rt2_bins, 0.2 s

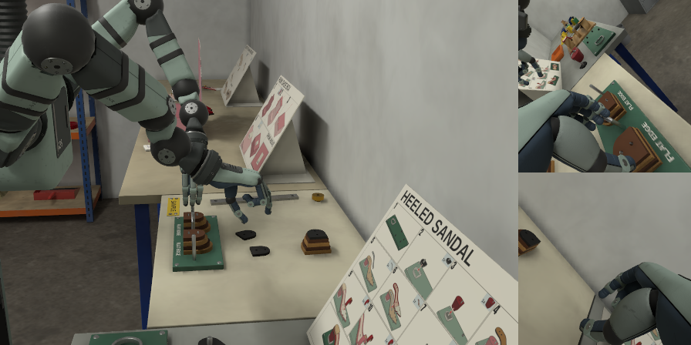R 510 -232 161, 33 -1 -95, 95 0 33, 20, tips 12 17 104, 13 62 105, 5 36 62, -9 34 56. L 385 47 96, -7 -4 -100, -3 100 -4, 55, tips 12 -5 104, 18 -73 106, 3 -73 106, -10 -73 102. Base. Camera 392 -1196 553, 12 94 -31, 99 -13 1

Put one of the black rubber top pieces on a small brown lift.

0 128 128 128 128 128 128 192 128 128 128 128 128 128 128 128 128 128 128 128 128 128 128 128 128 128 81 128 130 128 127 124 128 128 138 124 128 134 127 128 128 128
